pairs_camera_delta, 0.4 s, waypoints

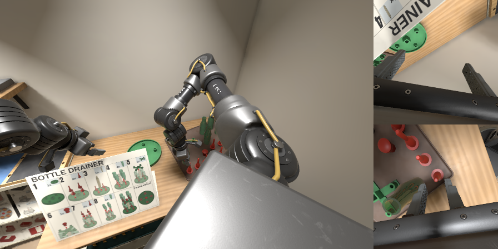R 5 184 661, 26 72 65, 5 66 -75, 34. L -388 77 510, -15 25 96, -83 -56 2, 110. Base. Head -55 41. Camera 710, 0 -75 -66

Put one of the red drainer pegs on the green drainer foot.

R: position x=+12 y=+31 z=+26 | L: position x=+1 y=+0 z=+0 rotation rx=+0.1 ry=+0.2 rz=-0.1 | base forward=+0 left=+0 turn_left=+0.0 | head pan=+0.1 tilt=+0.0
